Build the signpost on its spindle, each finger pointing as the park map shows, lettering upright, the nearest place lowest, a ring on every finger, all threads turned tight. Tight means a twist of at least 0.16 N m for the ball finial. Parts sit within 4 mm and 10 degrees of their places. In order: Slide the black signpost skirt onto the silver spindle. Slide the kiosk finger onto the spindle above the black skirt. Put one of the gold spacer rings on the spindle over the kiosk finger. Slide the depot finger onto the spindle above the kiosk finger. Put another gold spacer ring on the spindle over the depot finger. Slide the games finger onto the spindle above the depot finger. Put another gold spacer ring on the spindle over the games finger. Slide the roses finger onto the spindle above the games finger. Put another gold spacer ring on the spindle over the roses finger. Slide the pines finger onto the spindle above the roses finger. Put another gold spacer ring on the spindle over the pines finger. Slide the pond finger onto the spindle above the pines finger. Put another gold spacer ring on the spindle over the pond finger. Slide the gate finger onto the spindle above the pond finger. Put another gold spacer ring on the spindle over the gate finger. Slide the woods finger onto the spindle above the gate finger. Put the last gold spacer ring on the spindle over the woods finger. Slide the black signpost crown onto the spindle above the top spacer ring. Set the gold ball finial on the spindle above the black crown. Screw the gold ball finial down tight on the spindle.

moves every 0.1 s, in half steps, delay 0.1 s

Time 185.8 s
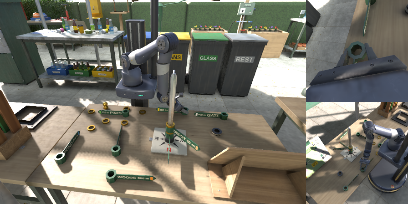C533 R558670493574563522527501404048e515548479

R499374480514492490500
R495368475520492492500
R493368471521496497500
R492372466518500502500
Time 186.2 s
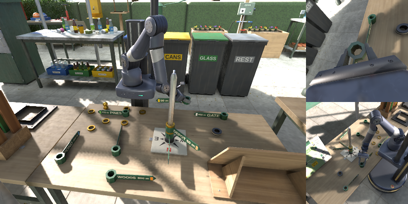C533 R558643488576556533532512406048e499528486

R492372461512506508500
R496374456506510509500
R498376453502514508500
R497378447496518507500
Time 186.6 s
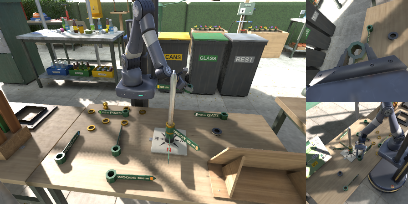C533 R557616478575559531525519405048e483513501

R491380441492522504500
R486382435491526503500
R477388427489530502500
R467396420487532501500
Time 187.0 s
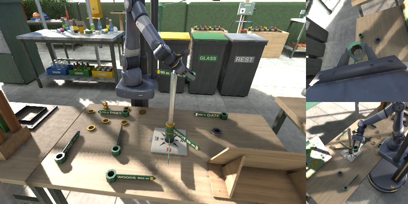C533 R554591464577563512505513401048e471506516

R454406414487536501500
R442416411489538502500
R429426405492542502500
R422440405493544503500
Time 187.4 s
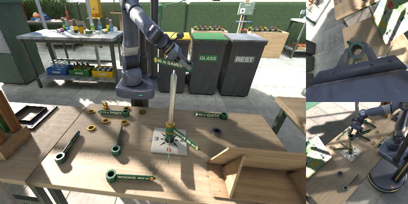C533 R542572444575564485477504403048e464504524

R421454414494540501500
R426466427496534502500
R445480449499526502500
R465488470500516500500
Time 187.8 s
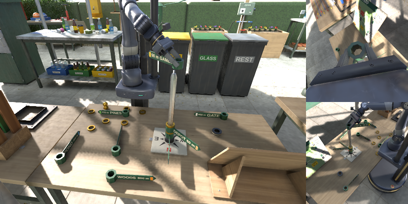C533 R527565428568565465453501412048e462504526

R483496486500508500500
hold
hold
hold
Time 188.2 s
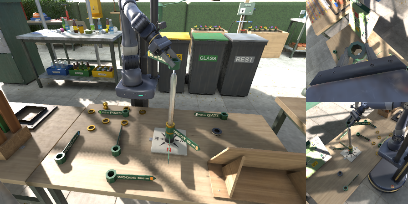C533 R525564426567565463450501413048e462504526

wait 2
R498514503
R497530505500498500500
R498544503
R498550503
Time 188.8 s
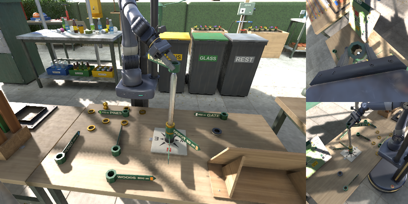C533 R525571427567565463451501413048e462504525

R498558503
R499568502
R497586501
R496602502
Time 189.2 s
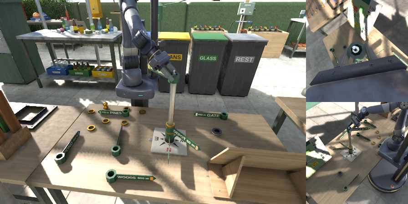C533 R525587427567565463451501413048e464505518

R496608502
R497612501
R497612501
R496612502
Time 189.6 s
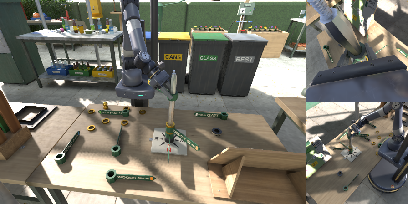C533 R525612427567565463451501413048e469510502

R496608502
R497610501
R499604502
R496590502
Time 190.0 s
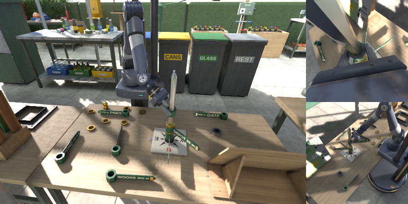C533 R525636427567565463451501413048e475521483

R496562502
R497538501498500499514
R497516501
hold
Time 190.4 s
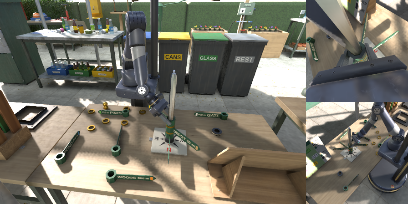C533 R525646427567564463451501413057e478528474

R498498503
hold
hold
hold
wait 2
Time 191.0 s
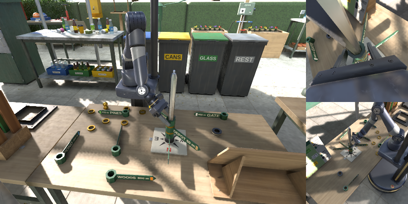C533 R525646427567564463451501413062e477528475

R501498503
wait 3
R491486506
R478470512
R455450525
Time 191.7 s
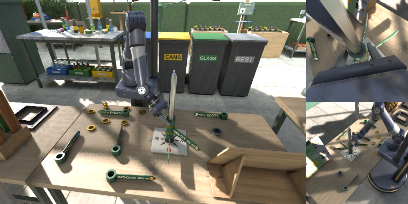C533 R524644428567564463451501413062e476525477

R434442538499496502500
R416452543492480504500
R405472542487464508503
R391494541489464512500
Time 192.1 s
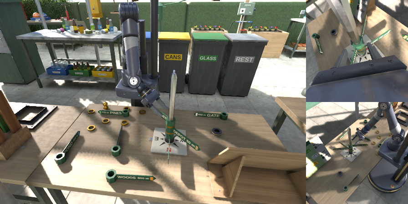C533 R509634436569565467460496409063e463517487

R384508538496470514500
R377516536498476513500
R377518533498480513500
R379520535499484512500
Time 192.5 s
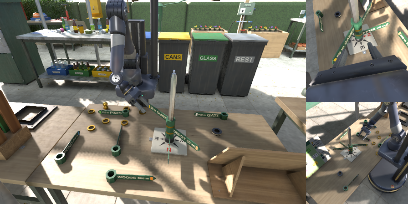C533 R484635444568570479480490403065e448516489

R380522536501484510500
R379524537503484507500
R381524538502486504500
R383526542502486504500
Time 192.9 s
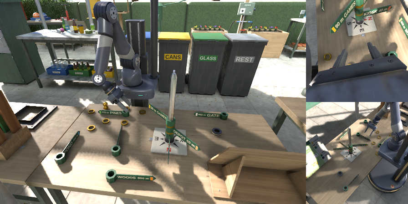C533 R458640451567573487492489401065e433520489

R385530543503484502500
R388536546506484499500
R393542549507482497500
R402554550507480493500
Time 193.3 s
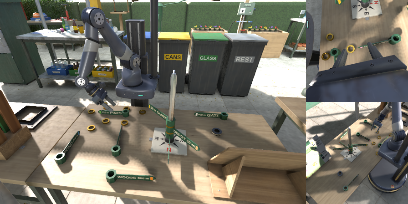C533 R433647461568573496503492400065e416528490

R412564549509478489500
R431572543511478488500
R451570534511480488500
R472554524508484491500
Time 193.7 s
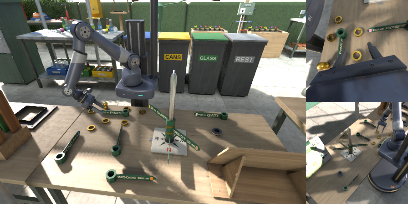C533 R416660471573567511518497402065e399546486

R488534514506490494500
R497516505
hold
hold
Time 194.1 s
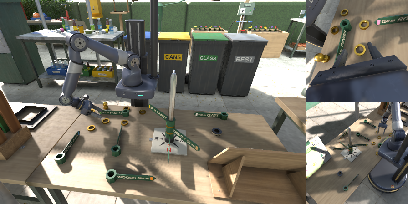C533 R413667473575563518524500403065e396552484

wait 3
R502500501
hold
hold
R517506504
R532518507502498501500
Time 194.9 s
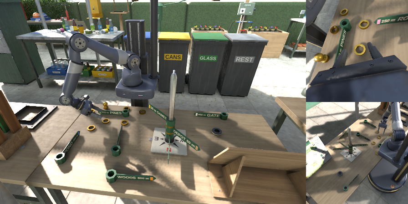C533 R415667473575564518524500403065e397552483

R532544507
R521564504
R511558502
R502540501
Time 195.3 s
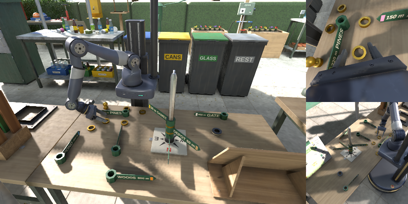C533 R420678474575564520525501403065e395560479

R500520500499500502500
hold
hold
R501498503500500500472
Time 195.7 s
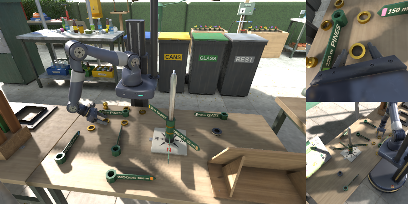C533 R419681474574564519525501403065e395562479

hold
hold
hold
hold
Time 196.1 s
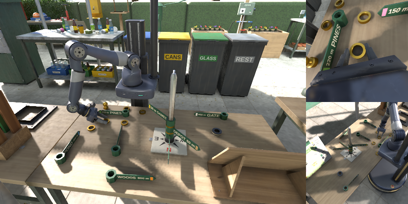C533 R419681474574564519525501403048e394562479

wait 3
R500480500
R501458498
R507432493500498500500
R516408484499496497500
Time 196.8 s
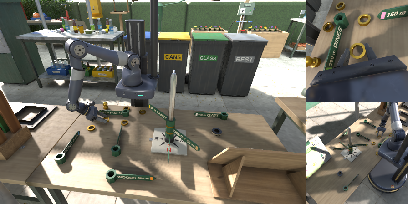C533 R420675474574564519525501403048e397555480

R532394471501492496500
R545394458503490495500
R558394452505490496500
R567396451503490495500
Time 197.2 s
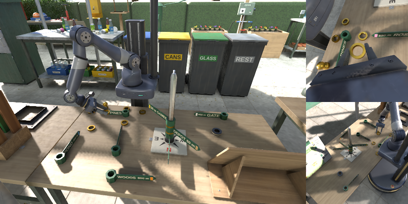C533 R427653466574563525531502405048e412539480

R571400451502490497500
R573408452503492499500
R578410451502492501500
R583412452500492500500
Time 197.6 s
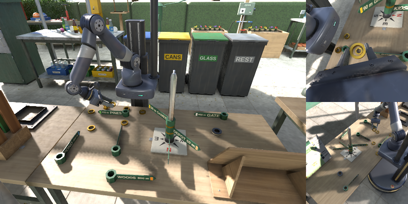C533 R443632456572562532538504407047e429527481

R583414452497496501500
R583414452496498502500
R583416454494498501500
R585416456493500500500
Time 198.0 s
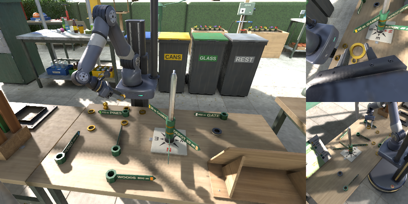C533 R461613445569564533541503409047e443519486

R585414456490502501500
R583412459490504501500
R585408463489504498500
R585410466489506495500
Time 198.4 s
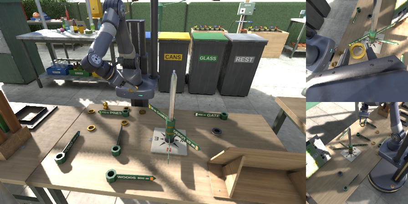C533 R480594435569567528540497408047e453514493

R589408468491508496500
R592410474493510496500
R597418480496510495500
R603430487501512496500
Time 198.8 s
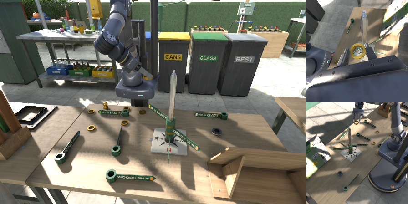C533 R500574429572567520535491407047e460511499

R602454495509514497500
R592476503516512498500
R566494505514508500500
R540504505509506501500
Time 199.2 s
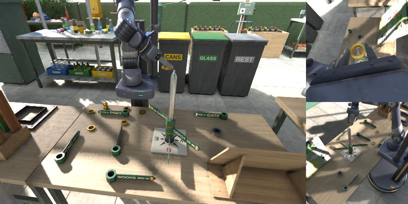C533 R521566428574564519527498404047e465511499

R517504504
hold
hold
hold
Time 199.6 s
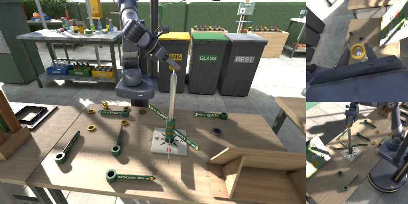C533 R525567428574564519525500403047e466511499

hold
R496500502
hold
R496498502
hold
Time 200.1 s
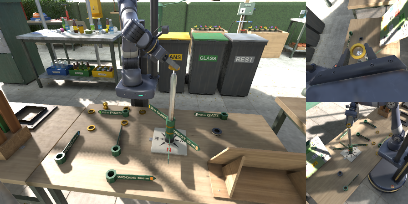C533 R524567428574564519525500403047e466511499

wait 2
R499514502
R501530503503500499500
R501544503
R499556502500500500500
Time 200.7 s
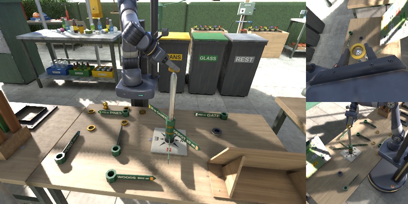C533 R525571428574564520525502403047e466512497

R499574502
R498588503
R498602503
R497614501
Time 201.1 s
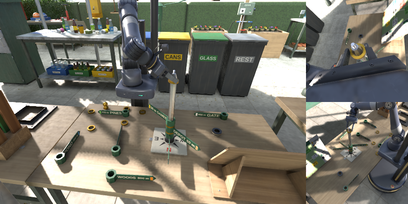C533 R525589429574564520525501403047e467515491

R497618501
R499616502
R499618502
R499614502
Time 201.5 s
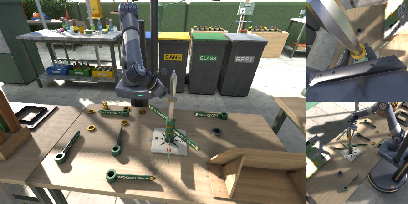C533 R525615429574564520525502403047e470523479

R496602502
R496586502
R499560502
R499534502499502502517
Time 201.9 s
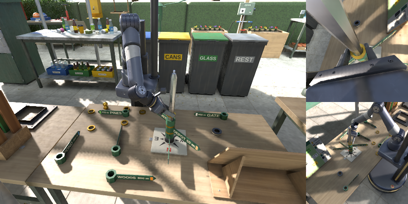C533 R524636429574564520525502403047e471532469

R499514502
R499502502500500500500
hold
hold
